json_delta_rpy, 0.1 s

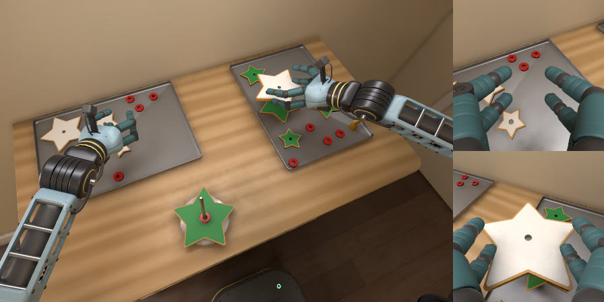R 636 -205 148, 79 39 -47, 45 -90 0, 98, tips 19 -57 131, 19 57 131, -19 48 132, -19 -49 132. L 686 231 133, 78 -37 -50, -43 -91 0, 36, tips 19 26 131, 19 -26 131, -19 -28 132, -19 29 131. Base. Camera 270 129 668, 41 -19 -89, -37 -93 4

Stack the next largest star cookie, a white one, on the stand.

{"right": {"position": {"x": -14.5, "y": 15.6, "z": 6.6}, "rotation": {"roll": 0.4, "pitch": -0.5, "yaw": 2.9}, "grip": 0.88}}
